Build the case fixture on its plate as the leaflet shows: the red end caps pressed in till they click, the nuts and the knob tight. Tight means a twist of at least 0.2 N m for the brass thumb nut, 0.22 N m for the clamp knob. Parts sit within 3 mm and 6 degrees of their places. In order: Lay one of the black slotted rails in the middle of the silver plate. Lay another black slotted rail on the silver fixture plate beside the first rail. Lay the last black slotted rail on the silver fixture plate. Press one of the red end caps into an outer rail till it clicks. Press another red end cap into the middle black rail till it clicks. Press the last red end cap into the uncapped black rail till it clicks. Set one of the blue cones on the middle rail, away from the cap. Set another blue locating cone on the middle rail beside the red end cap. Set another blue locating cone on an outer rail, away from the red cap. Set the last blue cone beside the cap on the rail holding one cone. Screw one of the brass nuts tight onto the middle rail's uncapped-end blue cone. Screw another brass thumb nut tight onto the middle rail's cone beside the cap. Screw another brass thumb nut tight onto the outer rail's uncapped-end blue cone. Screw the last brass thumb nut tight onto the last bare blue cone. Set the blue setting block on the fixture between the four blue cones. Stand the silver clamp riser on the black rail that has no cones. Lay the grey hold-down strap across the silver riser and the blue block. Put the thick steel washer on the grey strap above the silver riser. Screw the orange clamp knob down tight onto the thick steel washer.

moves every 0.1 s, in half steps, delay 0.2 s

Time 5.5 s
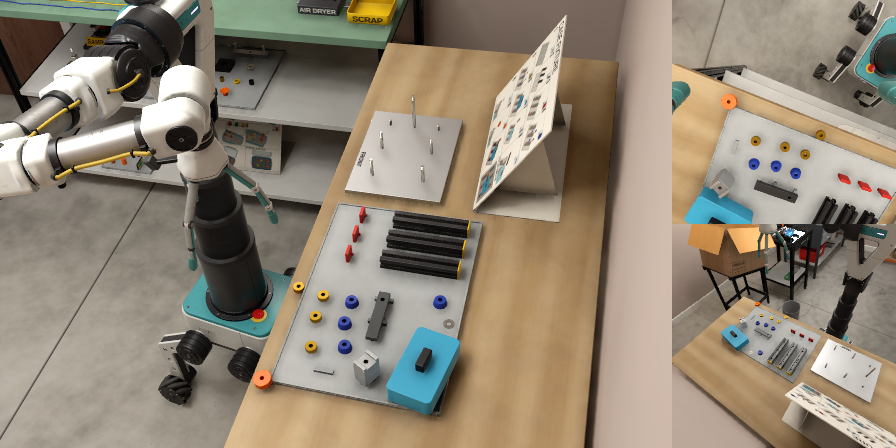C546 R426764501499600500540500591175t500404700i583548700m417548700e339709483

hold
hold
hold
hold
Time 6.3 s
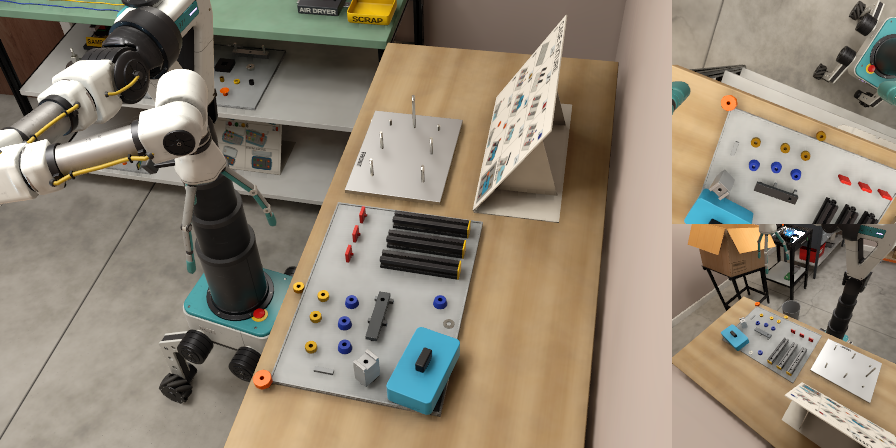C546 R425765499500600500540500591175t500404700i583548700m417548700e339710484

R507500508500494500500t500502500i498499500m502499500 B500500500
R515504514500486500500t500508500i493496500m507496500
R529510522500474500500t500512500i490494500m510494500
R540514529500466500500t500511500i490494500m510494500
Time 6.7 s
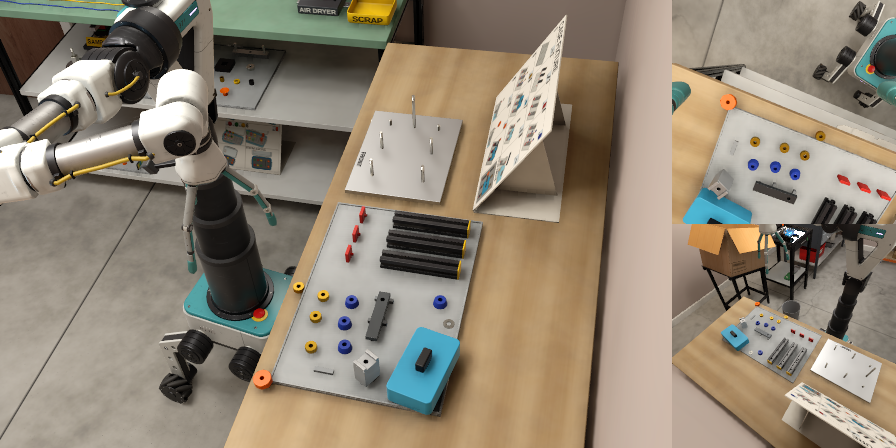C546 R425765500500600500539500592175t500405700i582547700m418547700e339709485

R545518531500460500500t500511500i491495500m509495500
R547520532499456498500t500511500i490495500m510495500
R545520533499456498500t500511500i491495500m509495500
R545520531501456497500t500511500i491495500m509494500
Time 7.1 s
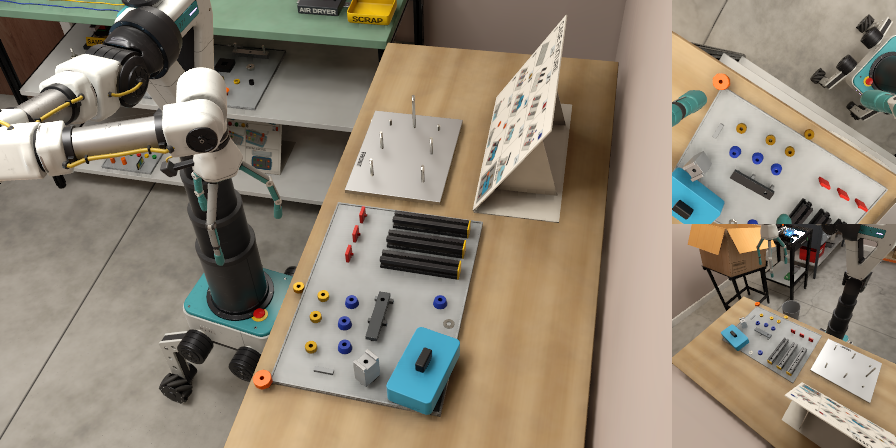C546 R432768504499600500519500598146t500421700i569540700m431540700e345698486

R545520531501456497500t500511500i491494500m509494500
R545520531501456497500t500511500i491494500m510494500
R545520533499456498500t500511500i490494500m510495500
R545520533499456498500t500511500i490495500m510495500
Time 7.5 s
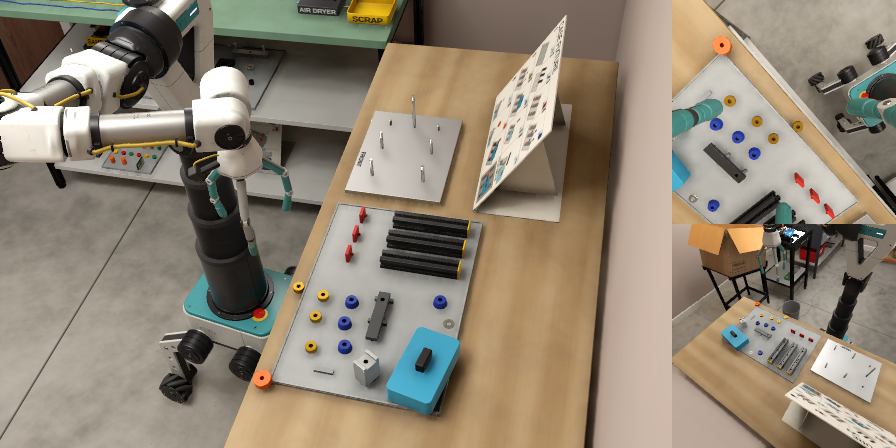C546 R440773509499600500491500600118t500435700i557533700m443532700e354689487

R545520533500456500500t500511500i490495500m510494500
R545520533502456499500t500512500i490494500m510494500
R545520533501456497500t500512500i490494500m510494500
R543522534501456497500t500512500i490494500m510494500
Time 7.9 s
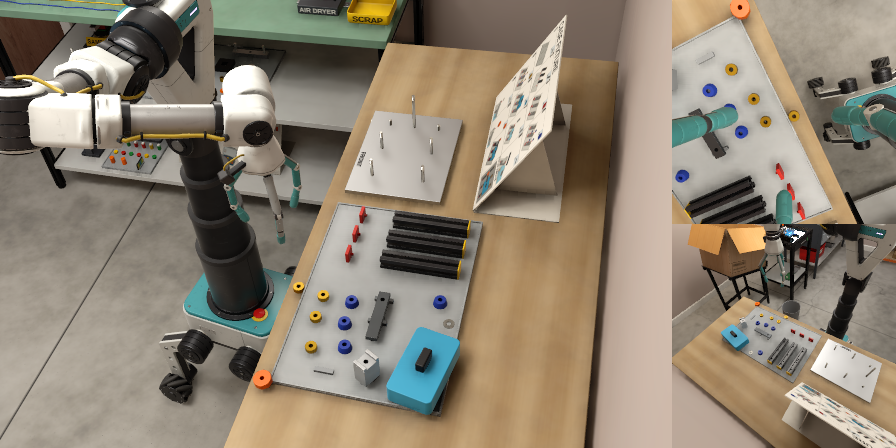C546 R448777514499600500465500594089t500450700i545526700m456526700e365683488

R543522532499458498500t500505500i490494500m510494500e552504499
R543520532500458500500t500505500i495497500m505497500
R545520531500456500500t500501500i499500500m501500500
R545520533501456497500t500508498i493496498m507496498
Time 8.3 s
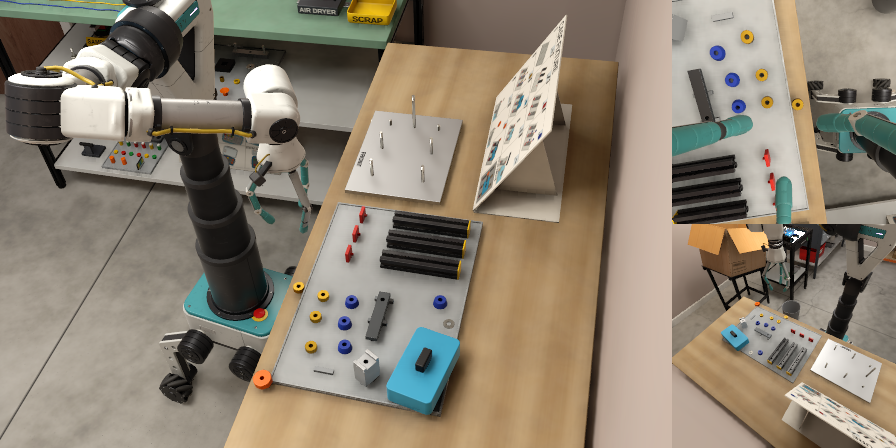C546 R456781519499600500441500581062t500462700i533519700m468518700e377681489

R543520534501456497500t500502500i498499500m502499500
R545520533501456497500t500506499i493496499m507496499
R543520532500456500500t500498501i502501501m498501501
R545520531499456498500
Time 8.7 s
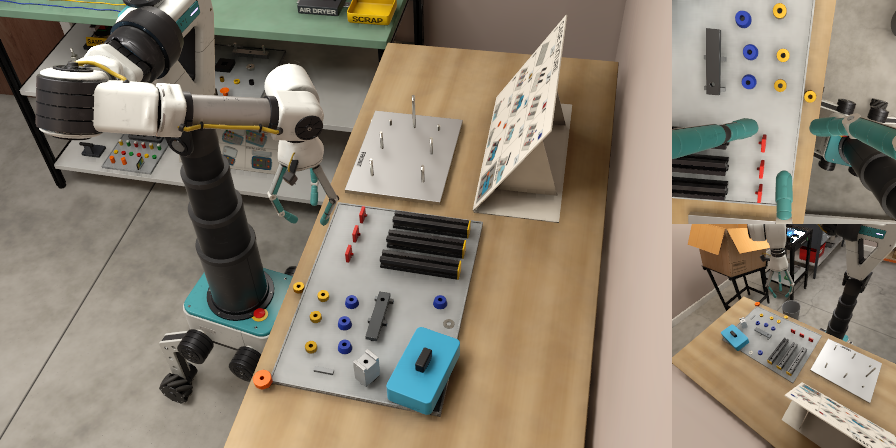C546 R464785525499600500422499562053t500467699i528516699m472516699e388680490

R545520531499456498500
R543522532499456498500
R545522531500456500500
R545522531502458499500e550524504
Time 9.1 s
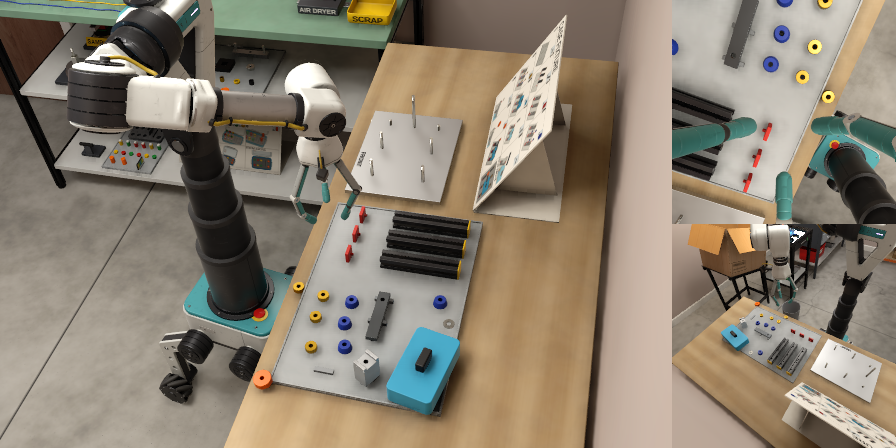C546 R472789530499600500408500539055t500466700i529517700m471517700e399681492

R545520533502458499500e548524504
R543520532499456498500e549524508
R543520532499456498500
R545520533499456498500
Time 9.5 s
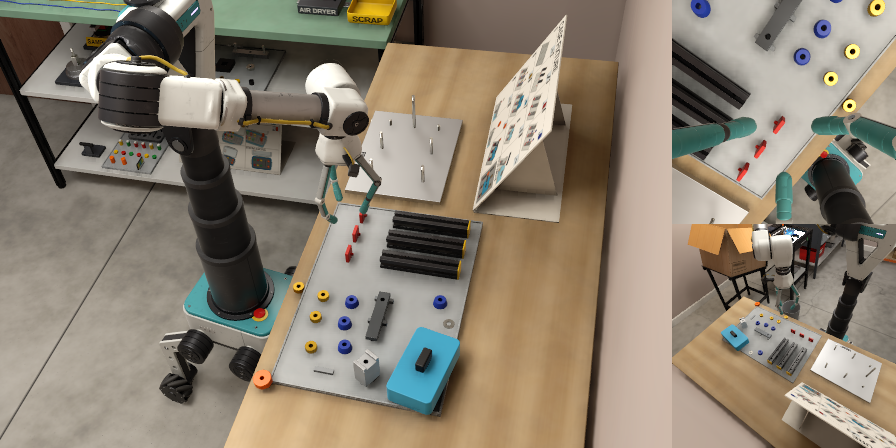C546 R480793535499600500401499513055t500466700i529517700m471517700e409683495

R545520533500456500500
R545520533500456500500
R543520532499456498500e541544503
R540520530501460497500e535564490
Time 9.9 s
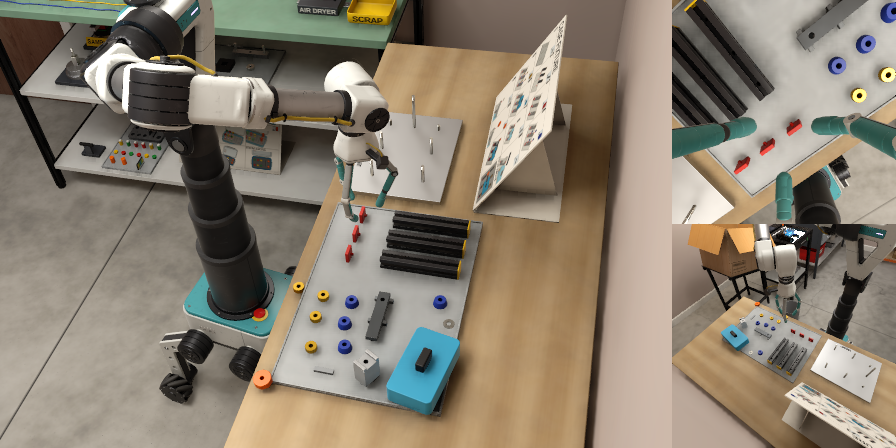C546 R488797540499600500401499486055t500466700i529517700m471517700e419687498

R526514521501472497500e521556486
Re507532491
hold
R499496503
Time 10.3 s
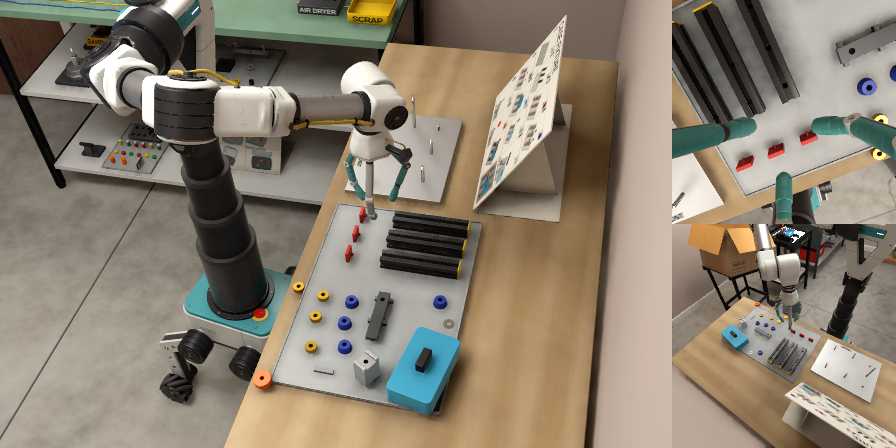C546 R495800544500600500406500465055t500466700i529517700m471517700e426695498

hold
hold
hold
R498498501 B500502500
R497498497 B500503500
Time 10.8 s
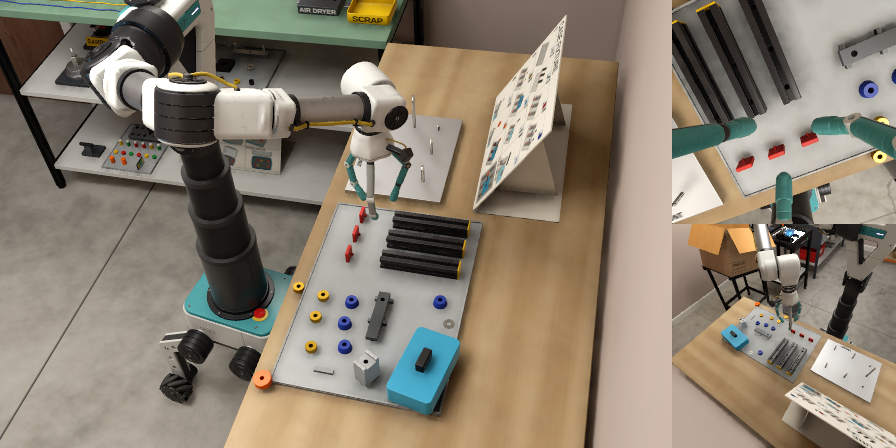C546 R495800544500600500407500464055t500466700i529517700m471517700e426696498

R496498495 B500505500
R494498494 B500506500
R492498490 B500507500
R492496488 B500508500
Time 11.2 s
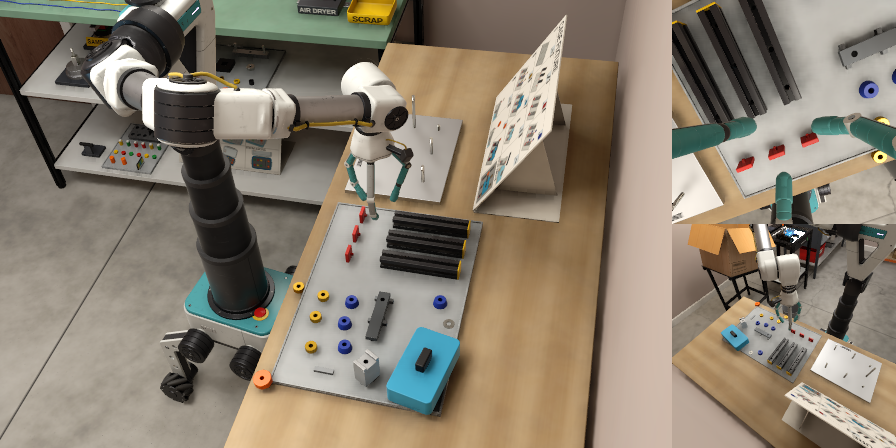C546 R495800544500600500407500464055t500466700i529517700m471517700e426696499

R490496484 B500509500
R489498481 B500510500
R486498479 B500511500
R486498477 B500512500
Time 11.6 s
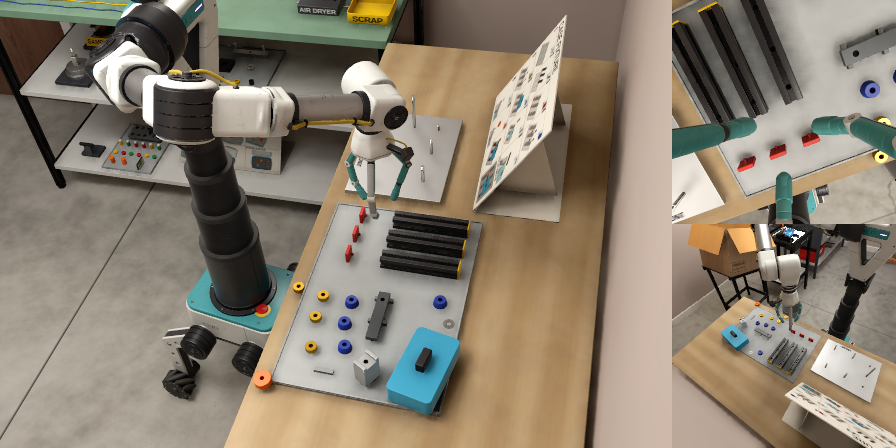C546 R495800545500600500407500464055t500466700i529517700m471517700e425696500

R485498476 B500512500
R486498473 B500513500
R486498471e474512481 B500515500
R485496469e472514480 B500516500
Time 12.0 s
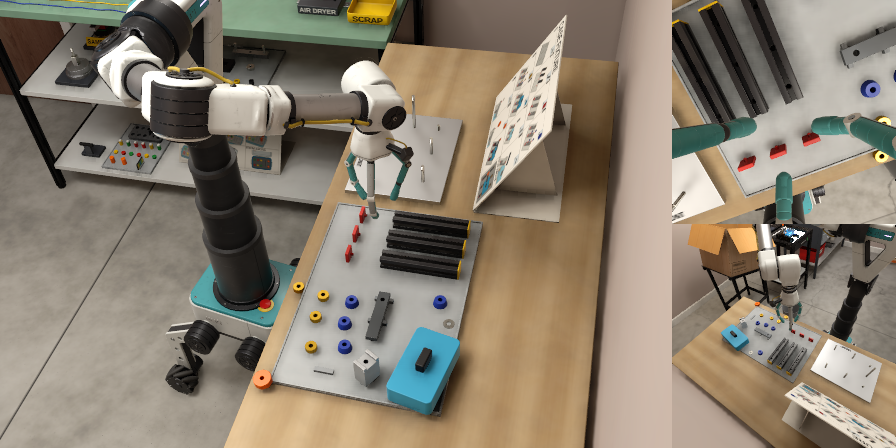C546 R495800545500600500407500464055t500466700i529517700m471517700e424696503

R484496472 B500516500
R482498468 B500516500
R482498466 B500516500
R483498464 B500516500
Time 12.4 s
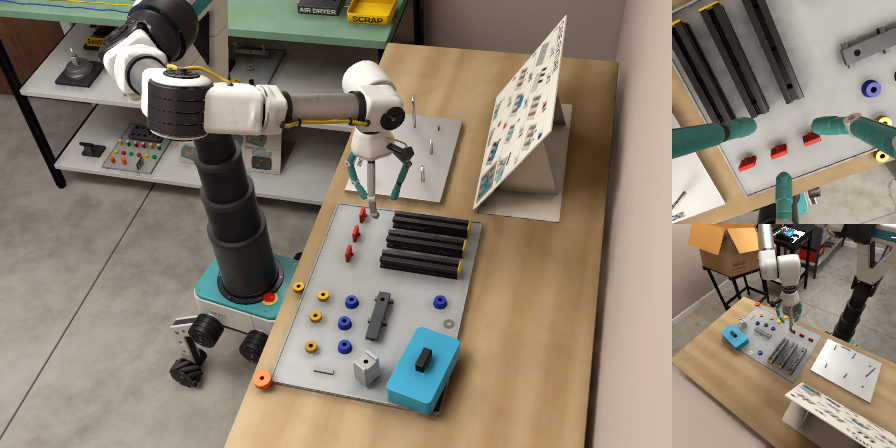C546 R496800545500600500407500464055t500466700i529517700m471517700e422697506

R484498465 B500517500
R481498464 B500517500
R482498466 B500517500
R482496466 B500517500
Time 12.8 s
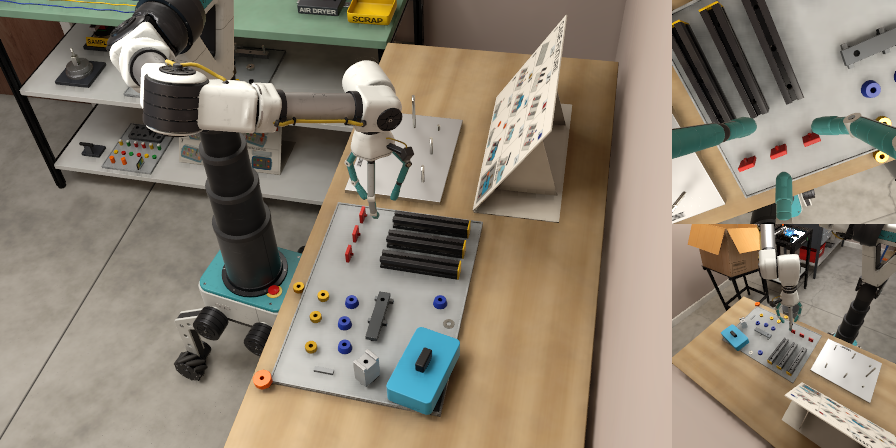C546 R496800545500600500407500464055t500466700i529517700m471517700e419698509

R482498466e469516483 B500517500
R482498466 B500517500
R482498466 B500517500
R484496467 B500516500
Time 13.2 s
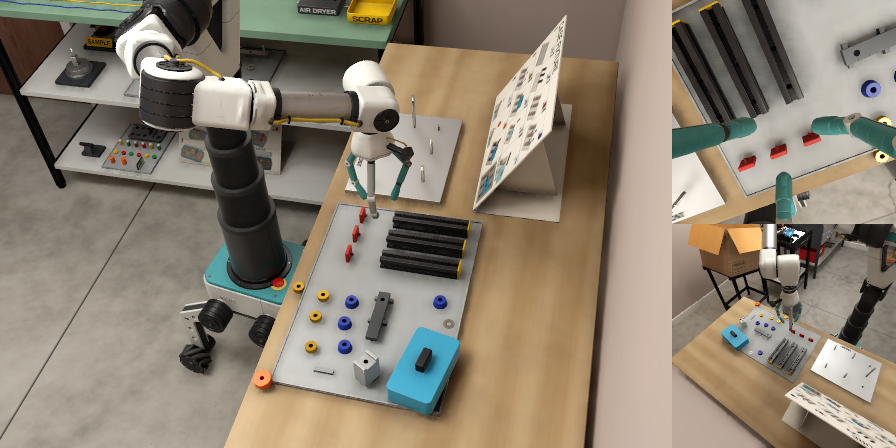C546 R496800545500600500407500464055t500466700i529517700m471517700e417699514

R485496469 B500515500
R485498469 B500515500
R483498470 B500514500
R484498474 B500513500
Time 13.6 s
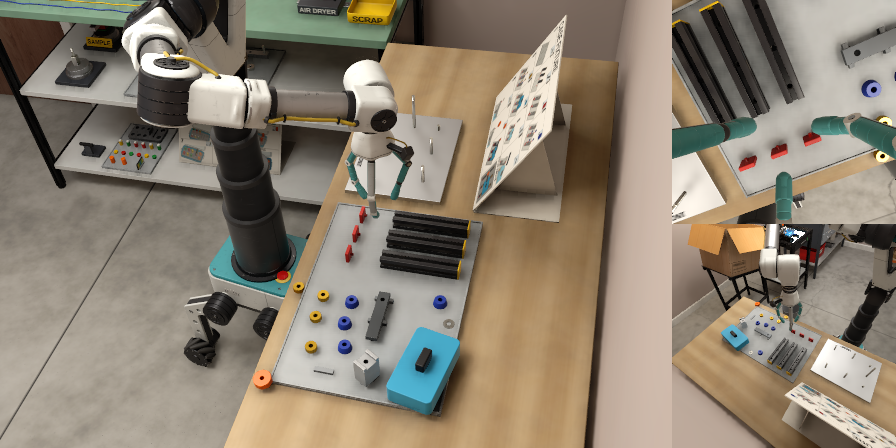C546 R496800545500600500407500464055t500466700i529517700m471517700e415700518

R485498476 B500512500
R488498477 B500512500
R489498481 B500511500
R490496482 B500510500
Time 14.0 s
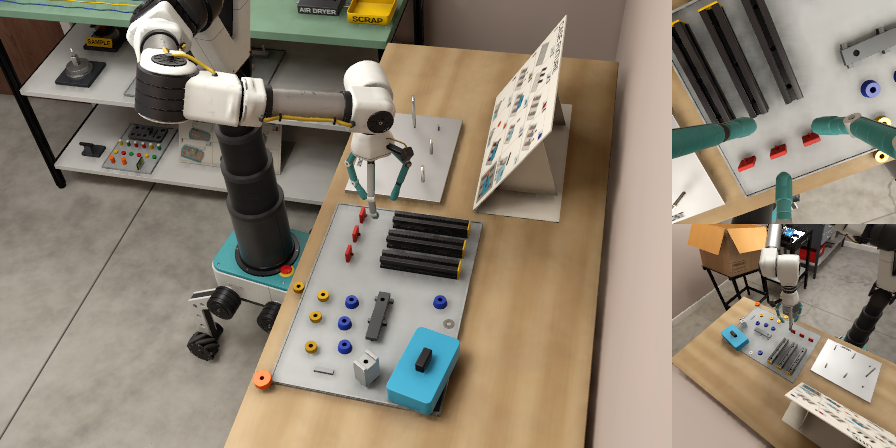C546 R495800545500600500407500464055t500466700i529517700m471517700e413701522

R490496484 B500508500
R490498484 B500507500
R492498488e487514494 B500506500
R492498490 B500505500
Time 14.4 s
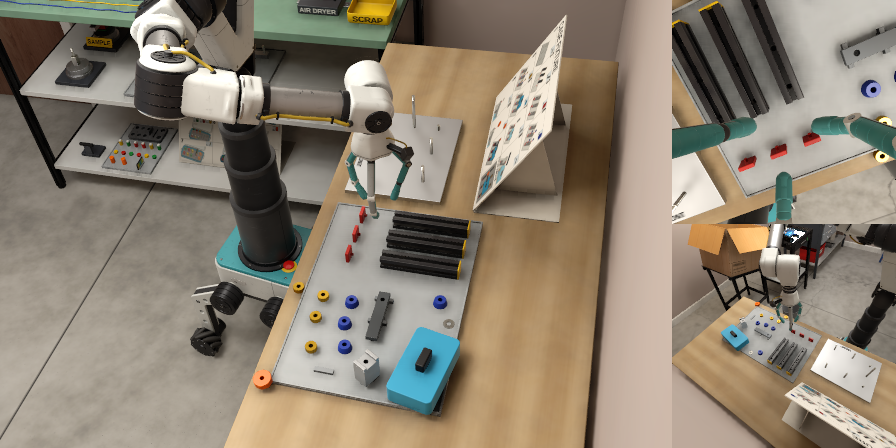C546 R496800545500600500407500464055t500466700i529517700m471517700e412702525

R496498495 B500504500
R497498497
B500501500
R498496501
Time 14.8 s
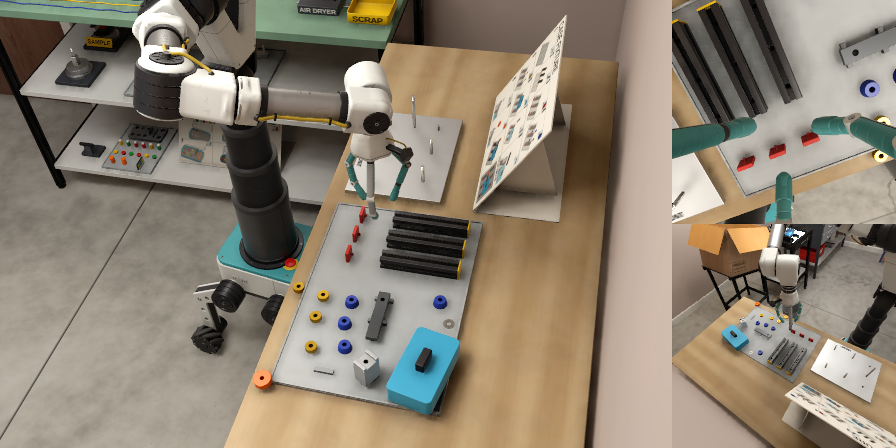C546 R495800545500600500407500464055t500466700i529517700m471517700e411703526

hold
hold
hold
R515506514500484500500e521494505
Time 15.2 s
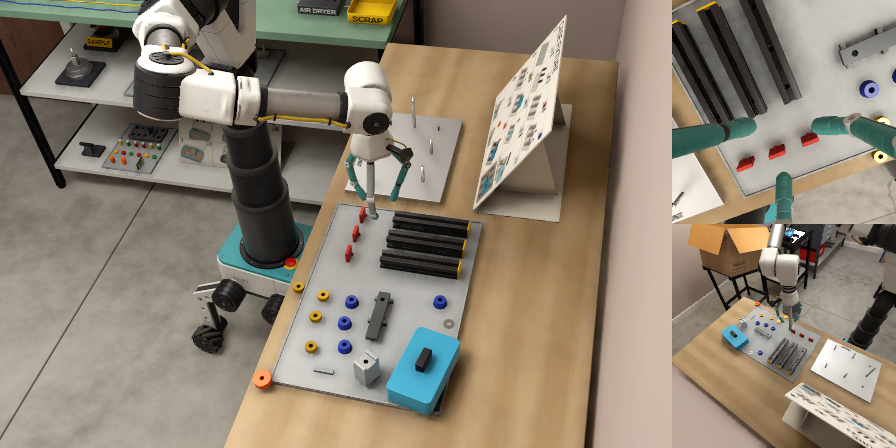C546 R495800544500600500407500464055t500466700i529517700m471517700e411703527

R529514524500470500500e543482515
R543520532498458501500e560476521
R545520533498456501500e560482521
R545520533500456500500e557496518
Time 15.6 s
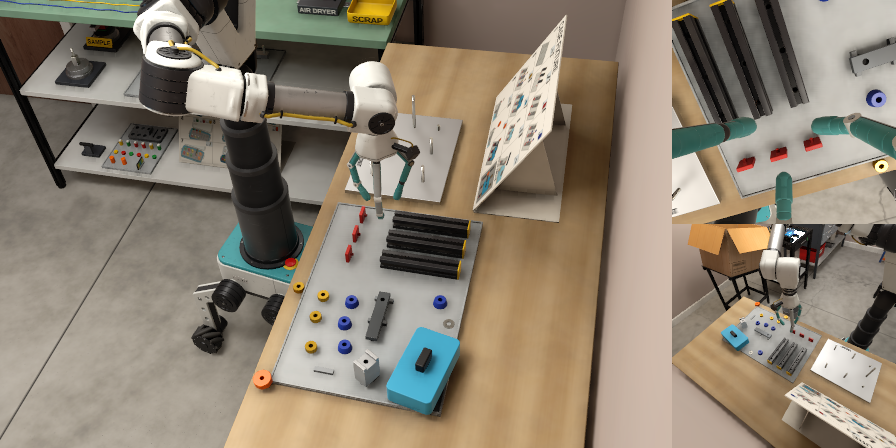C546 R498802546500600501411500454055t500466700i529517700m471517700e415701528

R543520532500456500500
R543522532499456498500
R545522531499456498500
R545522531499456498500
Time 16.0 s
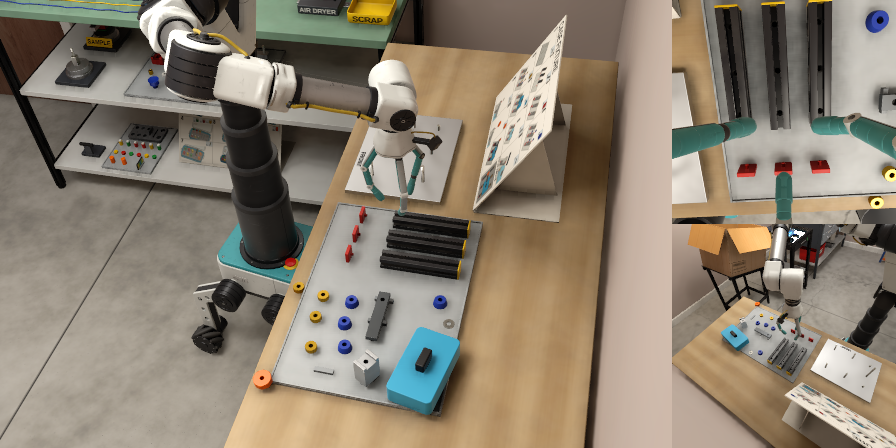C546 R507806552499600500427499432055t500466700i529517700m471517700e426699532

R545522531500456500500
R545528531500456500500
R540532530500460500500e551508525
R529524522499472498500e536504519
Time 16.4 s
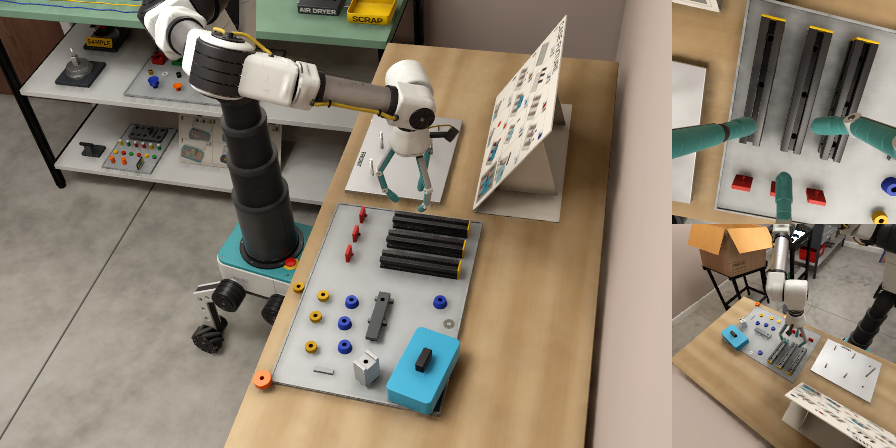C546 R515811557499600500448499415055t500466700i529517700m471517700e435701535

R513510512499486498500e516500509
R502500506e499504498
Re497504497
hold
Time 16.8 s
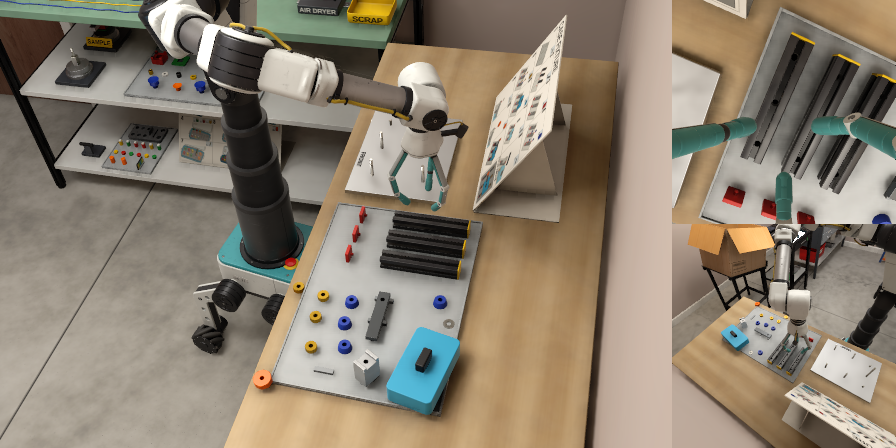C546 R520815560500600499462499408055t500466700i529517700m471517700e442702539

hold
hold
Re495510498
R499496503e492514496
Re490520497
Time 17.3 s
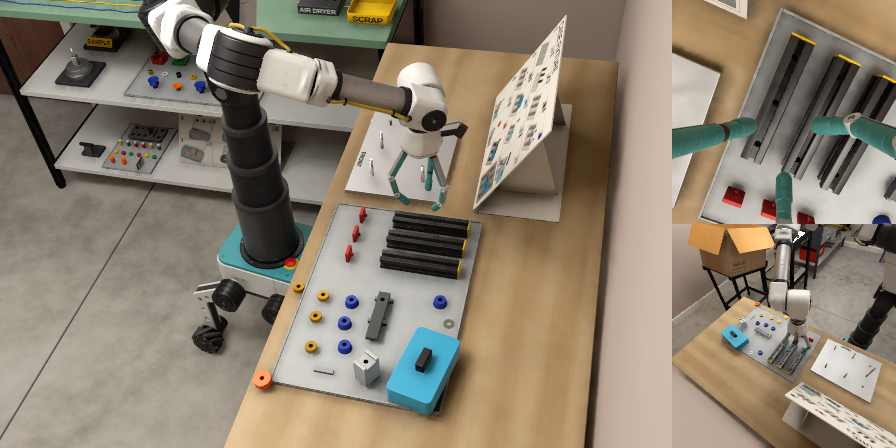C546 R519815560500600500462500407055t500466700i529517700m471517700e442702539

R499494503e488522496
Re488528496
Re488530496
Re488530496
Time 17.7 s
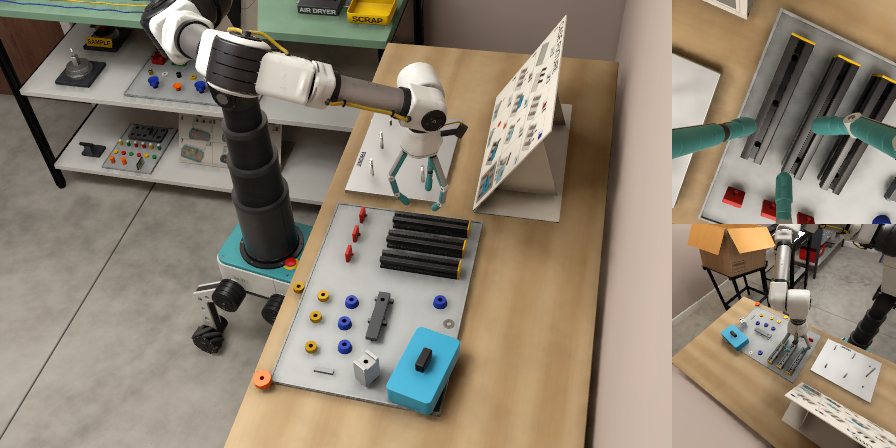C546 R519815560500600500462500407055t500466700i529517700m471517700e441704538

Re489530498
Re490530497
Re492528496
R499498504e494524496
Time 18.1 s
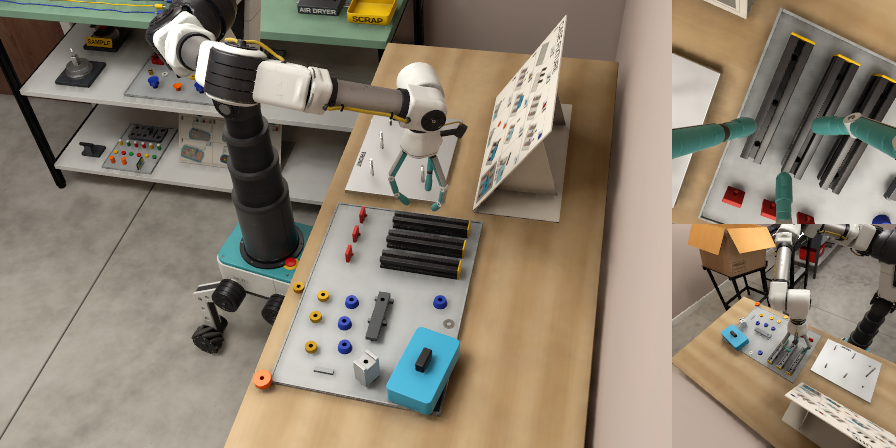C546 R519815560500600500462500408055t500466700i529517700m471517700e439709538

R499500503e497518497
hold
hold
hold
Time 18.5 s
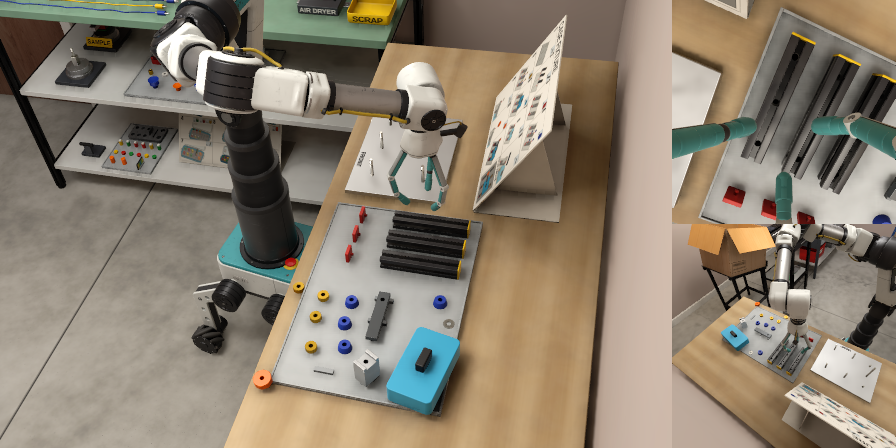C546 R519815560500600500462500408055t500466700i529517700m471517700e438712538

R501502504500498500500
R512530511500488500500
R521556518500480500500
R520568516500480500500
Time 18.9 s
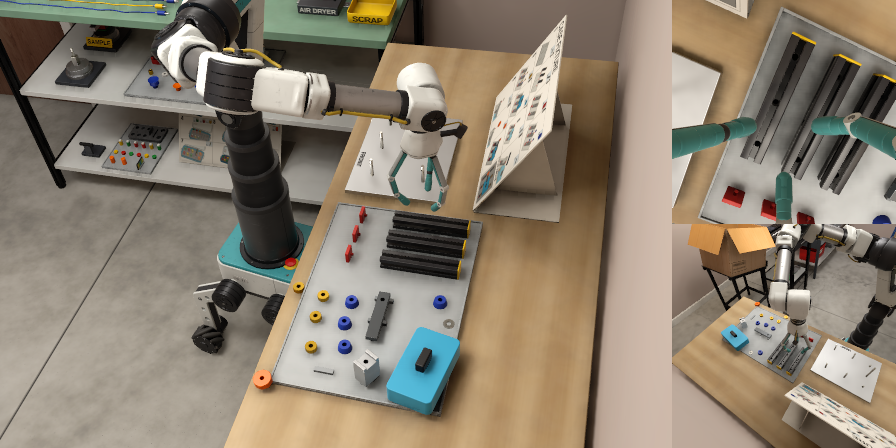C546 R520815560500600500463500407055t500466700i529517700m471517700e438713538

R512554511
R502530506
hold
R499502503
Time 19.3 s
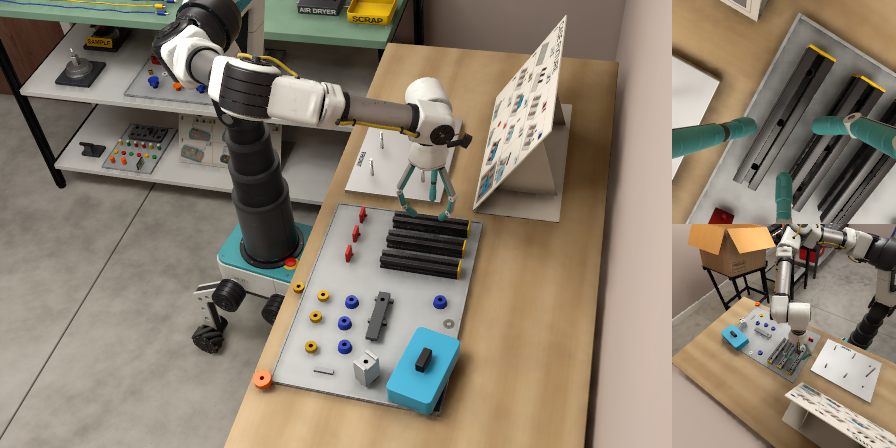C546 R523826562500600500472500404055t500466700i529517700m471517700e444718539

R499500503500498500500
hold
hold
R501512502
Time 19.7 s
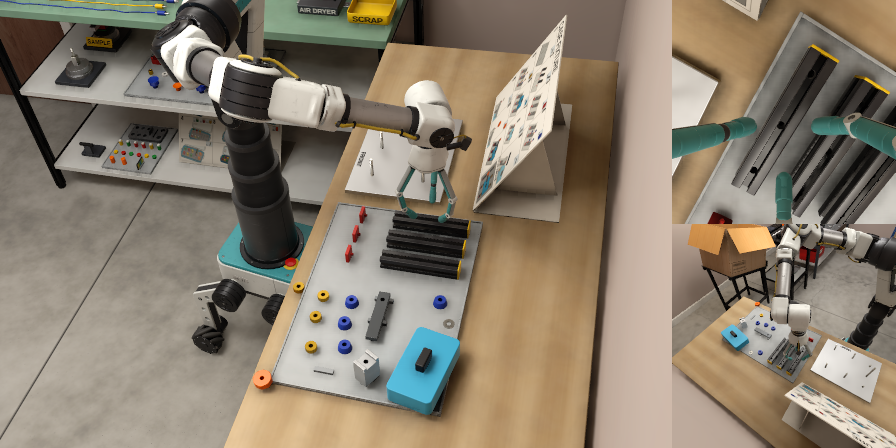C546 R523827562500600500473500404055t500466700i529517700m471517700e444718539

R504528499
R504542499
R502542499
R501532502
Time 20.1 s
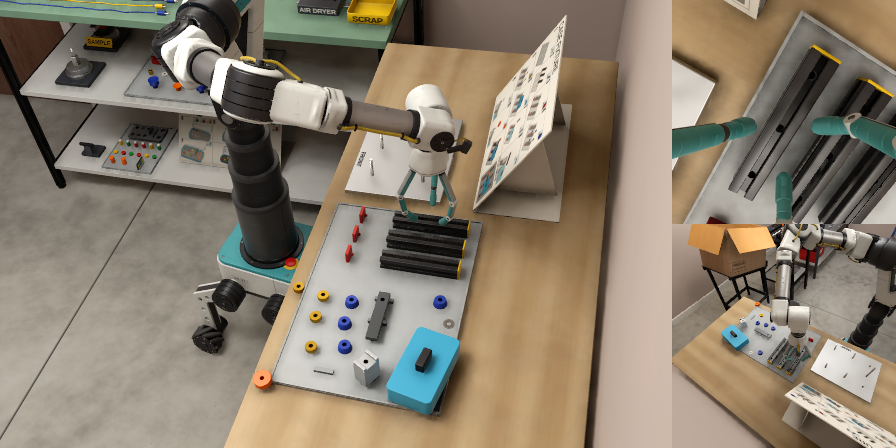C546 R523830562500600500473500404055t500466700i529517700m471517700e445719539

R499524503
hold
hold
hold
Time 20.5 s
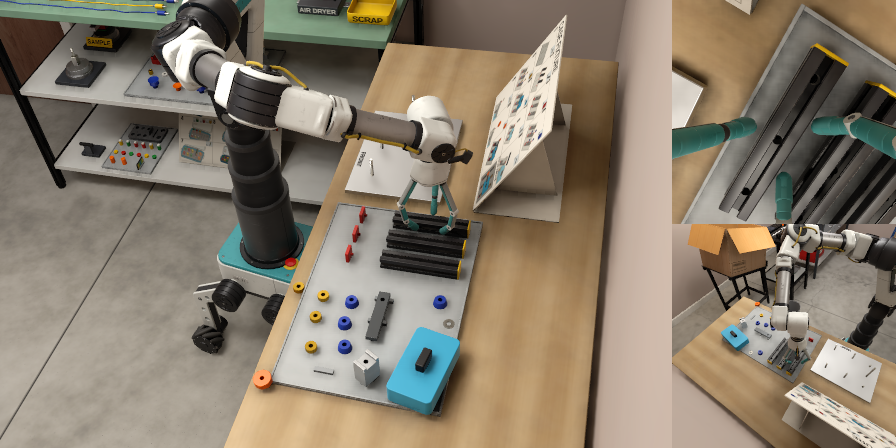C546 R523836561500600500473500404055t500466700i529517700m471517700e447723539

hold
R499498503
hold
R499496504
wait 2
Rt500512500i490494500m510494500
hold
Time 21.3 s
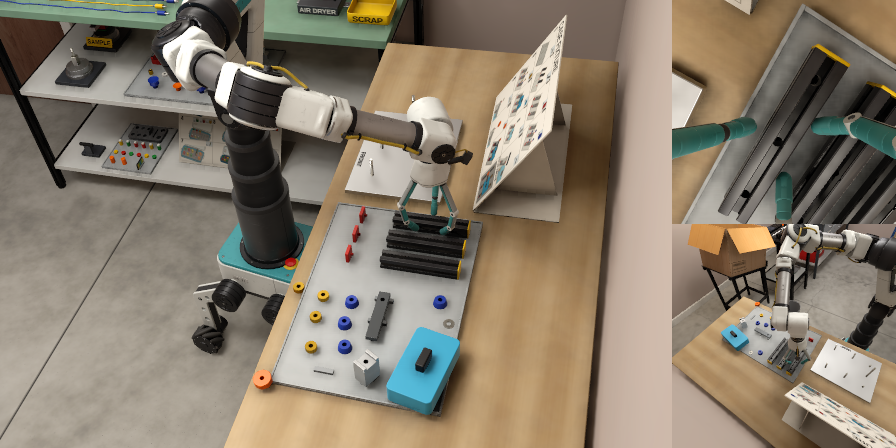C546 R524836562500600500473500404055t500466700i529517700m471517700e447723539

hold
Rt500506499i492495499m507495499
Rt500509498i491492498m509493498
Rt500513497i489490497m510491497
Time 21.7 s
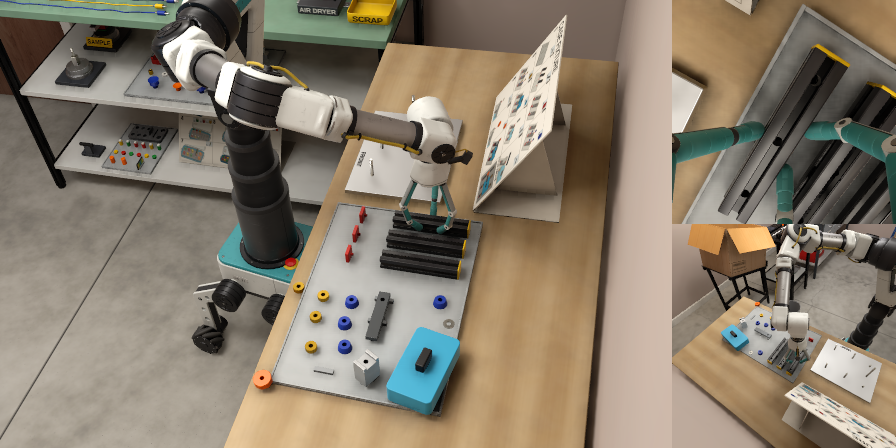C546 R524836562500600500473500404039t500474700i522514700m478514700e447723539

Rt500516497i491488497m509490497
Rt500518496i492487496m507489496
Rt500519495i494486496m505488496
hold
hold
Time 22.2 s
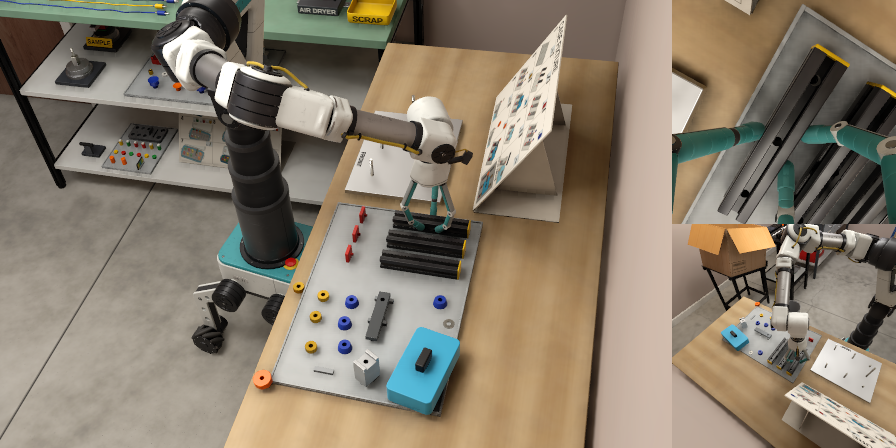C546 R524836562500600500473500404033t500475701i517513700m482512700e447723539

hold
R497480503
R498458505
R499426509e482476498
R496408520
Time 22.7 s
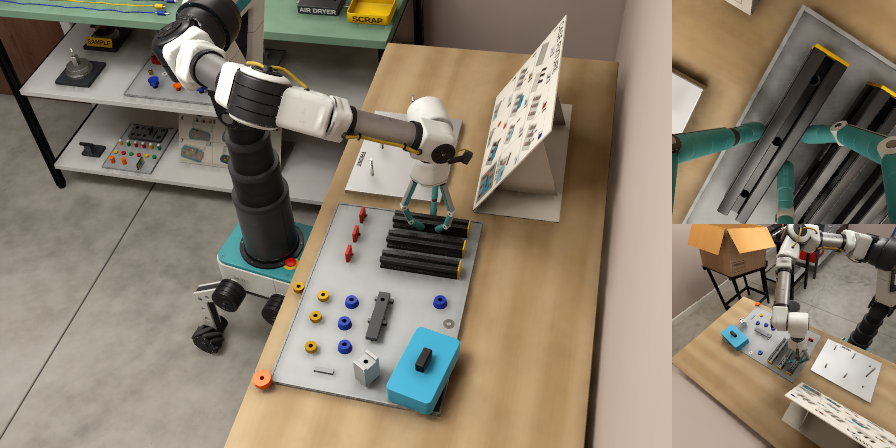C546 R523836562500600500473500404033t500475700i517512700m482512699e447723539

R493410547
R486428575
R484456601
R483478614e521492518
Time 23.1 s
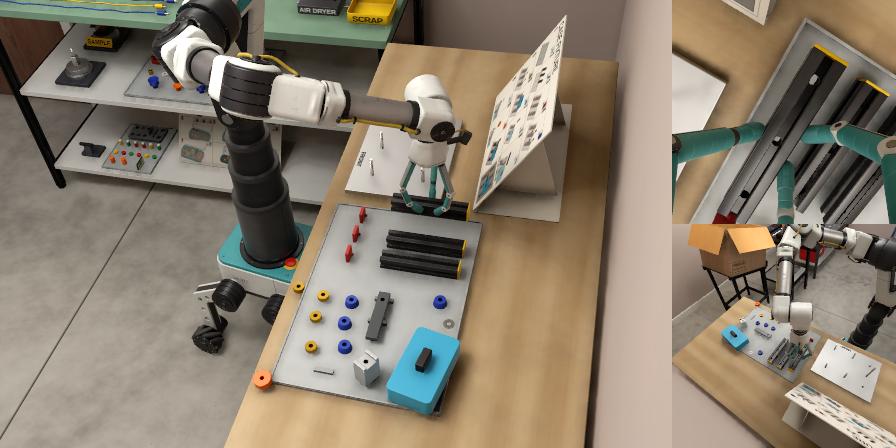C546 R523823564500600500473500404033t500475700i517512700m482512699e444716540

R482492619e527528505
R482498612e528554495
R487496577e518546492
R492496539
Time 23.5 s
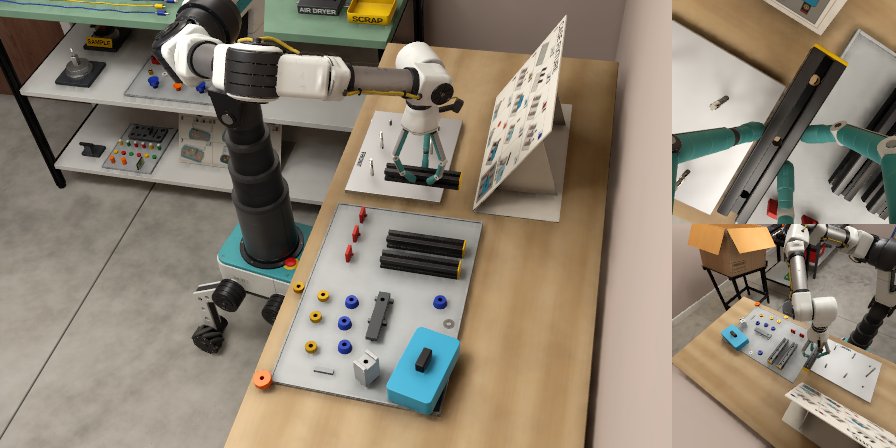C546 R520817583500600500473500404032t500475700i517512700m482512699e447713543

R496496512
hold
hold
hold
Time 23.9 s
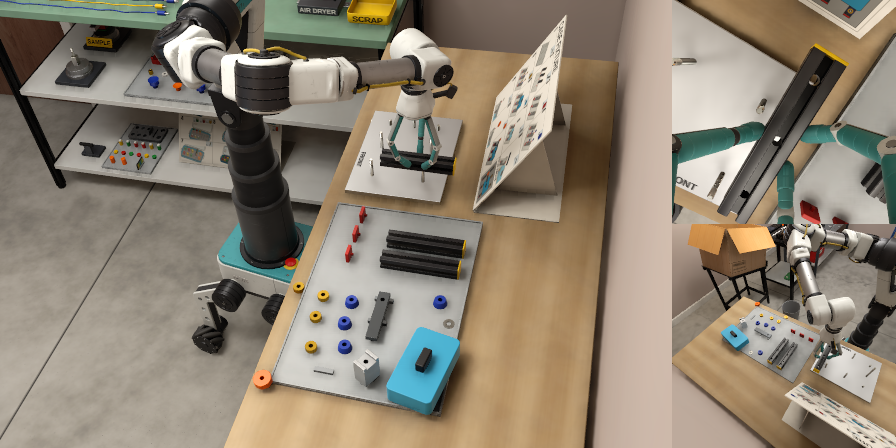C546 R519817592500600500473500404032t500475700i517512700m482512699e450718543

R498498501 B500501500
R497498497 B500503500
R494498494 B500506500
R492496490 B500508500
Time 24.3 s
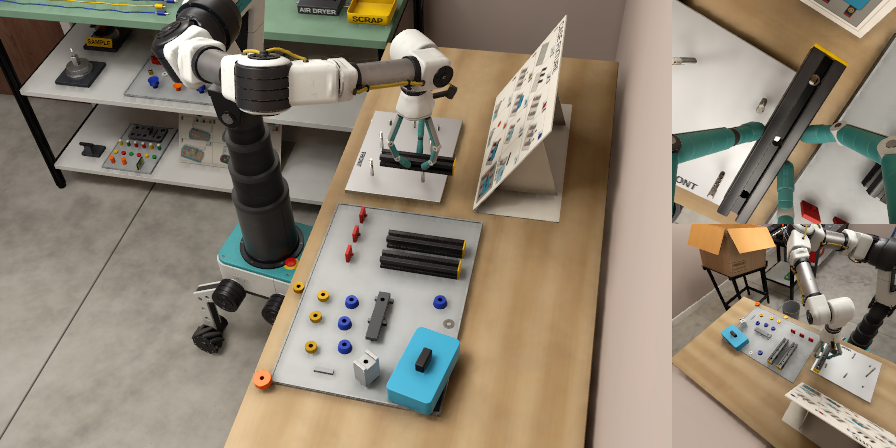C546 R518817592500600500473500404032t500475700i517512700m482512699e450718543

R491496486 B500509500
R489496481 B500511500
R487496475 B500513500
R486496473 B500514500
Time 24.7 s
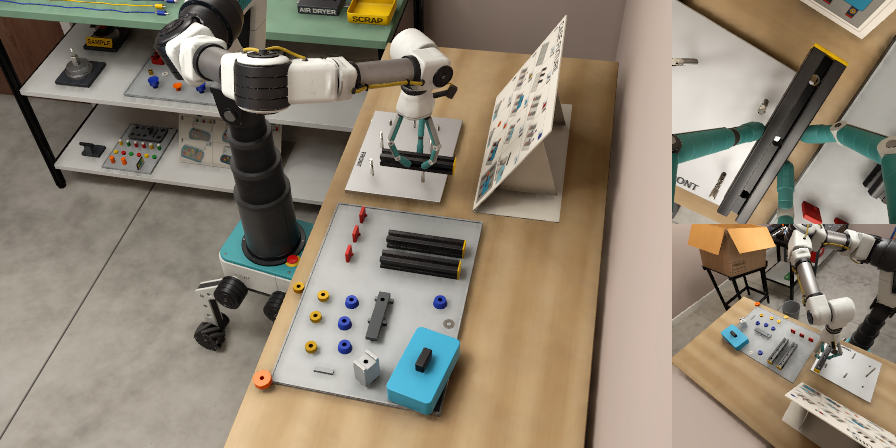C546 R519817593500600500473500404032t500475700i517512700m482512699e449718544

R486496471 B500514500
R483498470e469514477 B500515500
R482498466 B500516500
R482498468 B500516500
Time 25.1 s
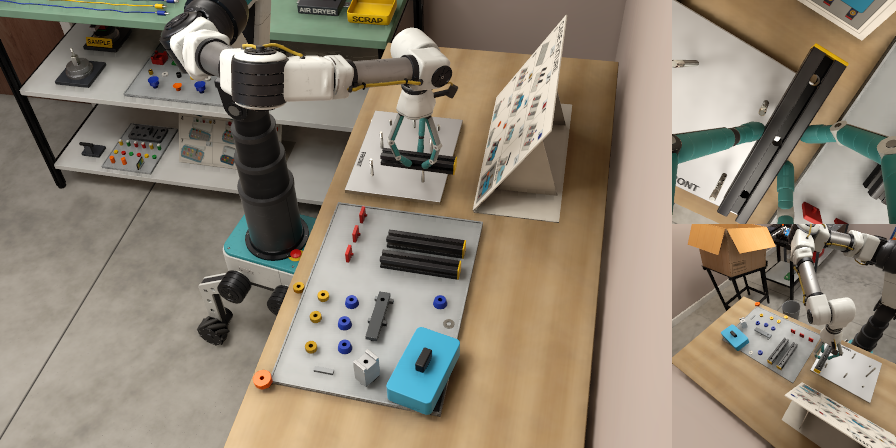C546 R519817593500600500473500404032t500475700i517512700m482512699e448718547

R484496467 B500516500
R482496468 B500515500
R483498470 B500515500
R486496471 B500514500
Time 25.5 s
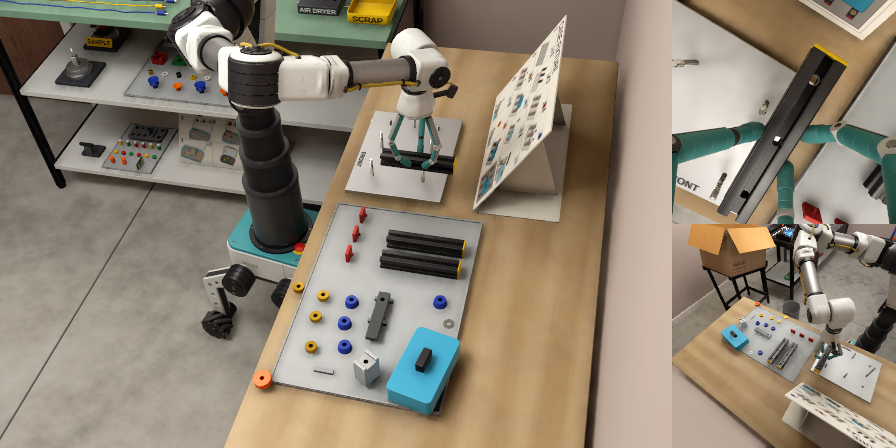C546 R519817593500600500473500404032t500475700i517512700m482512699e445720550

R487496475 B500512500
R488496479 B500510500
R490498482 B500509500
R491498486 B500507500
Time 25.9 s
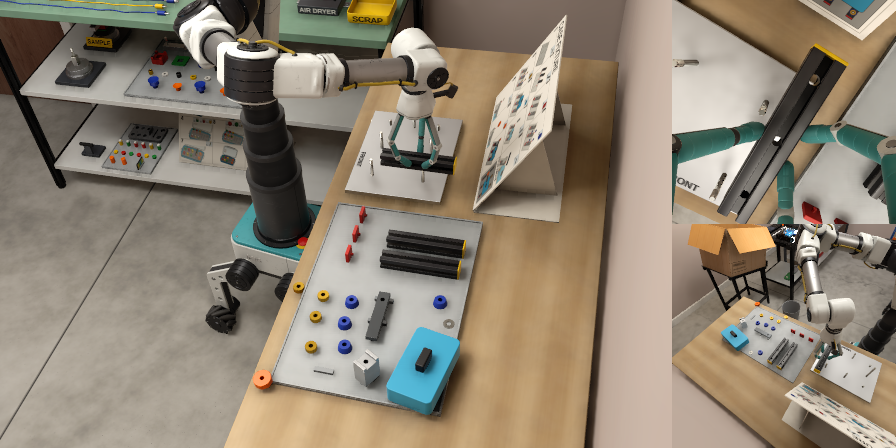C546 R519817593500600500473500404032t500475700i517512700m482512699e443720553

R493496492 B500504500
B500502500
hold
R498498501
